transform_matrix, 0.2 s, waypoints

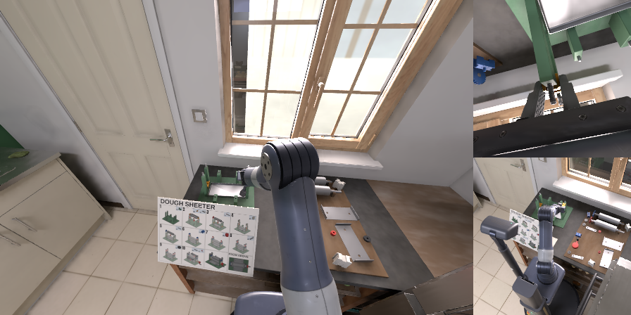R 660 164 181, 73 2 -68, -3 100 0, 25. Base. Camera 27 163 798, 78 8 -61, 10 -99 0
matrix: -0.678 -0.030 0.734 0.660 -0.021 1.000 0.021 0.164 -0.735 -0.001 -0.679 0.181; gripper: 0.025
base: 0.000 0.000 0.000

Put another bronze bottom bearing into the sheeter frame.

matrix: -0.677 -0.031 0.735 0.660 -0.022 1.000 0.021 0.165 -0.736 -0.002 -0.677 0.158; gripper: 0.013
